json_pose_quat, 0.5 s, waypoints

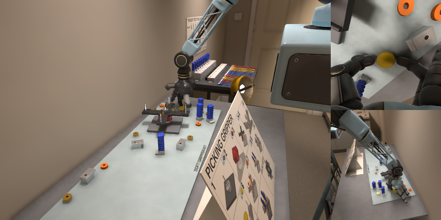R 592 -433 18, 1 0 -100, 67 -74 0, 51, tips 0 -38 160, 30 122 159, 0 36 162, -30 124 157. Camera 173 515 505, 44 -79 -43, -88 -47 -4
{"arm": {"position": [0.592, -0.433, 0.018], "rotation": [0.000, 0.933, 0.360, 0.007], "gripper": 0.051, "thumb": [0.000, -0.038, 0.160], "index": [0.030, 0.122, 0.159], "middle": [0.000, 0.036, 0.162], "ring": [-0.030, 0.124, 0.157]}}

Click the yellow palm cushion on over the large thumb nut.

{"arm": {"rotation": [-0.001, 0.931, 0.366, 0.007], "gripper": 0.024, "thumb": [0.000, -0.031, 0.158], "index": [0.030, 0.124, 0.157], "middle": [0.000, 0.026, 0.160], "ring": [-0.030, 0.124, 0.158]}}
